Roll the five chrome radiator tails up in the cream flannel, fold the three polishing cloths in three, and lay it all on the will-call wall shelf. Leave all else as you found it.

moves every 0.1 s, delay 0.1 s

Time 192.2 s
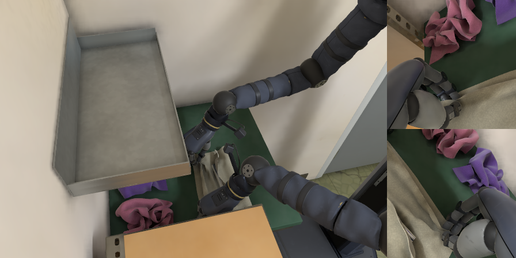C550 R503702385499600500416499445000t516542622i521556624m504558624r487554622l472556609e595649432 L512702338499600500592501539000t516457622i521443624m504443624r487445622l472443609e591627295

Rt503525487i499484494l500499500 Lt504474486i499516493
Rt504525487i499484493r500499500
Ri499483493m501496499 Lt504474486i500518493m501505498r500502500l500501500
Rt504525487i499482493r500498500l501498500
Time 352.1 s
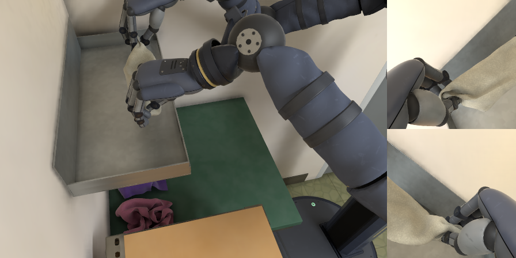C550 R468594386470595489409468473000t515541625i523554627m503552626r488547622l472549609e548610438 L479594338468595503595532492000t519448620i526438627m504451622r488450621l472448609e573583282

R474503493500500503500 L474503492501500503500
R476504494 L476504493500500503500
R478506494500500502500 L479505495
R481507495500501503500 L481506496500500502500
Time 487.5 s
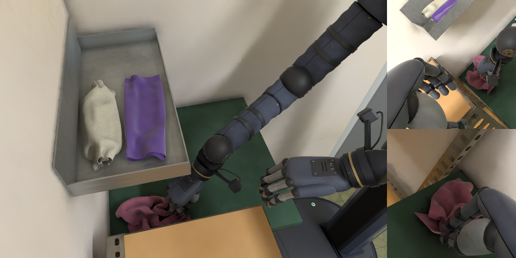C550 R493698339492599490418488444000t516539625i521551626m506550627r487547621l473549609e574641411 L544633320476597503596525489047t515484624i521423626m504422626r487422622l472420610e608585240

hold
hold
hold
hold
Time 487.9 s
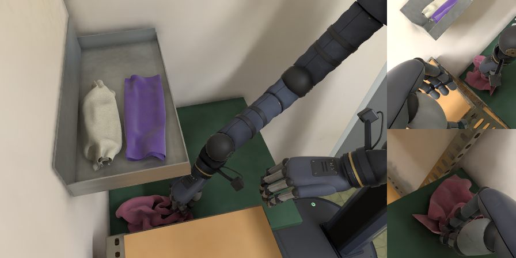C550 R494698339492599491418488444000t516539625i521551626m506550627r487547621l473549609e575641412 L544633320476597503596525489047t515484624i521423626m504422626r487422622l472420610e608585240

R504499502
R507499504
R509500505500501500500
R511499506
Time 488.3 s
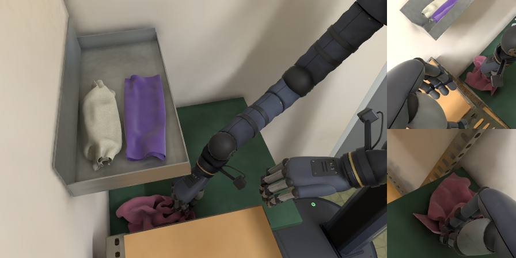C550 R496698340492599491418488444000t516539625i521551626m506550627r487547621l473549609e576642413 L544633320476597503596525489047t515484624i521423626m504422626r487422622l472420610e608585240

R514500508501501500500
R516499509501502500500e510505516
R519499510e508504521
R521500511500502500500e511505520
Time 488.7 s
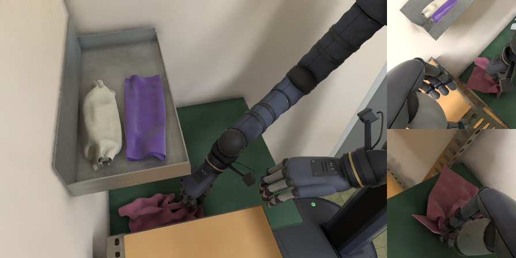C550 R502697344492599492417489446000t516539625i521551626m506550627r487547621l473549609e581645418 L544633320476597503596525489047t515484624i521423626m504422626r487422622l472420610e608585240

R521500511e516506515
R521499511501501500500e521508510
R521499511501502500500
R521499511
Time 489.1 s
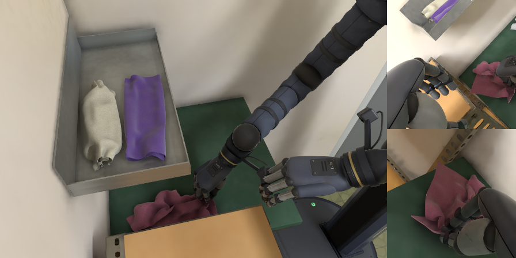C550 R512697349491599492415489448000t516539625i521551626m506550627r487547621l473549609e588648425 L544633320476597503596524489047t515484624i521423626m504422626r487422622l472420610e608584240

R520499511501502500500
R521500511
R522501510500502499500
R522501510501502499500
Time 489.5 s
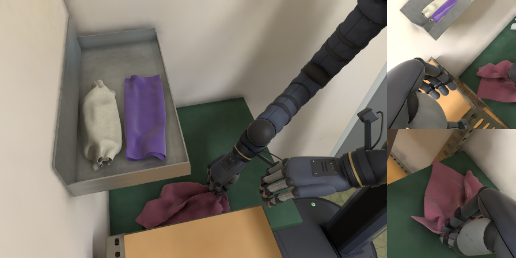C550 R521697354491599493414489450000t516539625i521551626m507550627r487547621l473549609e597650430 L544633320476597503596525489047t515484624i521423626m504422626r487422622l472420610e608585240

R521501509501502500500
R521501509501502500500
R522501510501503500500
R521501510
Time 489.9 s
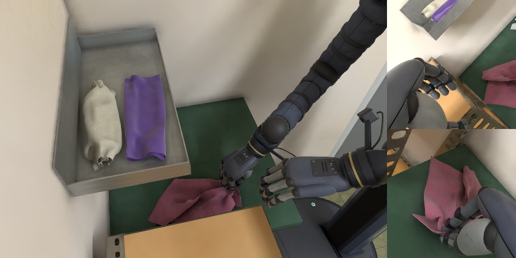C550 R530697358491599495412490453000t516539625i521551626m507550627r487547621l473549609e605651434 L544633320476597503596525489047t515484624i521423626m504422626r487422622l472420610e608585240

R520501509500502499500
R518501507500502499500
R515501506501502500500
R513501506
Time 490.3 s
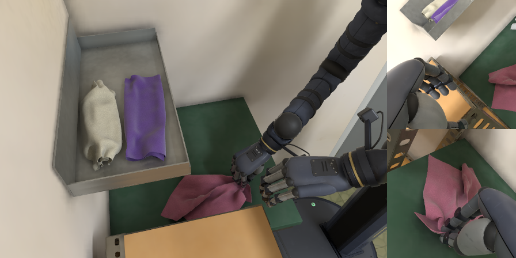C550 R539698362492600495411491456000t516539625i521551626m507550627r487547621l473549609e614651438 L544633320476597503596525489047t515484624i521423626m504422626r487422622l472420610e608585240

R510500504
R507500503500501500500
R504501502
hold
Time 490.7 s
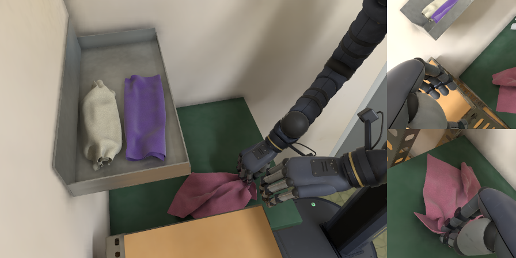C550 R543698363491600496410491458000t516539625i521551626m507550627r487547621l473549609e619651439 L544633320476597503596525489047t515484624i521423626m504422626r487422622l472420610e608585240

R500500500
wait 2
R499500504
R498500508
R497500512
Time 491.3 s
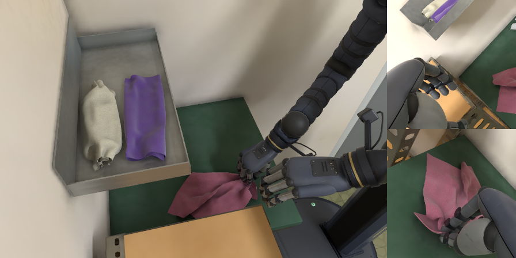C550 R543698364491600496410491458000t516539625i521551626m507550627r487547621l473549609e619651440 L544633320476597503596525489047t515484624i521423626m504422626r487422622l472420610e608585240

R495500516501499499500
R495500518
R494500518
R495500517
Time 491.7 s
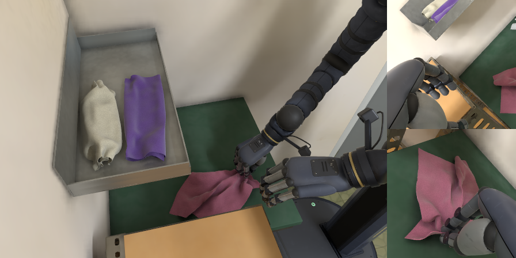C550 R541698371492600497410492457000t516539625i521551626m507550627r487547621l473549609e617649445 L544633320476597503596525489047t515484624i521423626m504422626r487422622l472420610e608585240

R495500517
R495500518500499500500
R495500517
R496500514
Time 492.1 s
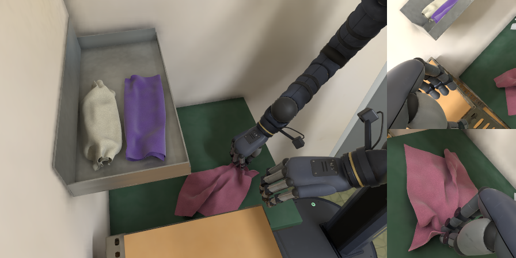C550 R539698378492600497411492456000t516539625i521551626m507550627r487547621l473549609e616646452 L544633320476597503596525489047t515484624i521423626m504422626r487422622l472420610e608585240

R497500509
R498500504
hold
hold
